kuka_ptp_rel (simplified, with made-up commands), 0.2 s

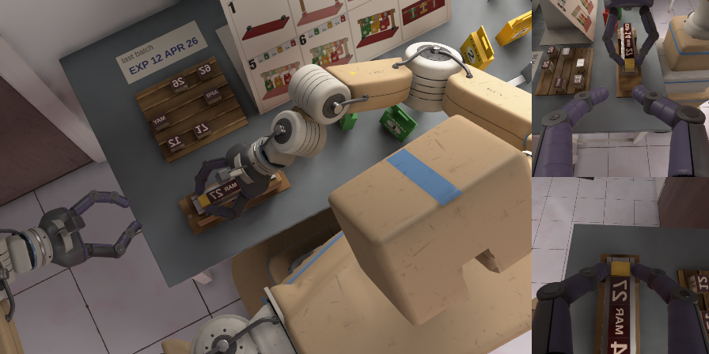R joints 59 -12 -67 87 -64 -31 161, 283 215 97, 1 72 -69, 100 -2 0, 23, tips 0 -20 146, 0 20 147. L joints 74 85 -66 102 -74 51 116, 305 342 181, -1 -82 -57, -100 1 0, 24, tips 0 21 146, 0 -20 146. Torso joints 419. Base. Camera 64 221 1377, 16 -9 -98, -46 -89 0

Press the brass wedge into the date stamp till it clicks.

R: PTP_REL {A1 1.79, A2 0.59, A3 -2.22, A4 0.38, A5 1.73, A6 1.52, A7 1.53}
R: GRIP(24.2)
R: SET_thumb({thumb_x 0.0, thumb_y -1.1, thumb_z 0.0})
L: GRIP(24.3)
